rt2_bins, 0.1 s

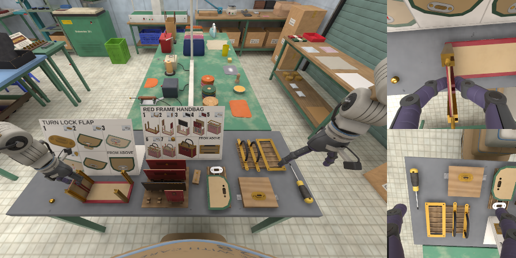R 332 -361 303, 0 0 -100, 0 100 0, 126, tips 0 -74 146, 0 74 147. L 342 497 118, -1 -2 -100, -3 -100 2, 2, tips 0 10 145, 0 -9 146. Base. Head 0 48. Camera 94 1 734, 67 0 -74, 0 -100 0

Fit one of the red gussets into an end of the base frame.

0 128 128 128 128 128 128 0 128 128 128 128 128 128 128 128 128 128 128 128 247 128 131 129 128 124 129 128 128 128 128 128
